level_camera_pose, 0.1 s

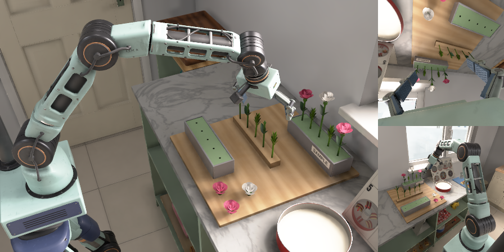R 184 737 954, 24 90 35, -81 -1 59, 138. Base. Camera 1042, -4 64 77, 100 6 0
R546684489524590535419499559138 B500500500

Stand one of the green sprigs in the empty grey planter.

R546685489523591535417500555138
